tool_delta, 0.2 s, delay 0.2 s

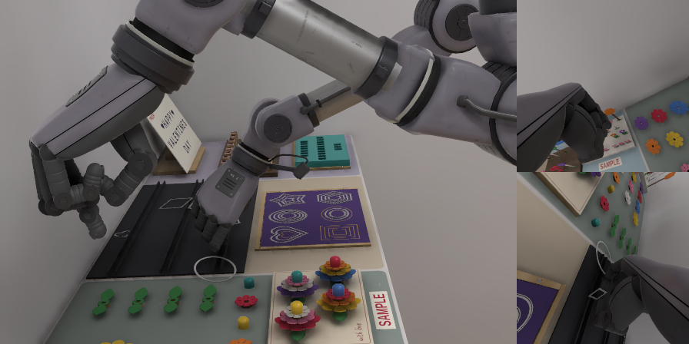R -101 477 1169, -35 82 45, -47 27 -84, 6, tips 16 31 108, 22 62 109, 5 44 74, -11 40 66, -27 37 59. L -148 217 575, 0 100 0, 99 0 12, 0, tips 21 -44 80, 20 -47 125, 5 -44 74, -11 -40 66, -27 -37 59. Base. Camera 500, -2 30 95, 100 7 0

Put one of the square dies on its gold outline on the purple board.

R501503499500500500499t500499500i500499501m500500500r500500500l500500500 L500500500t500500500i500500500m500500500r500500500l500500500 B500500500
